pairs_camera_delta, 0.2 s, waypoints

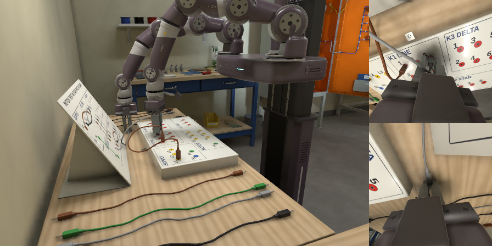R -267 28 1155, 2 95 31, -97 10 -24, 12. L -108 23 983, 3 95 30, 19 -30 93, 24. Base. Camera 1210, -3 -95 -31

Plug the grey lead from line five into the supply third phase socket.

R: position x=+0 y=-11 z=-4 rotation rx=+0.2 ry=-0.2 rz=+0.8 grip=-12 | L: position x=-1 y=-11 z=-4 | base forward=+0 left=+0 turn_left=+0.0
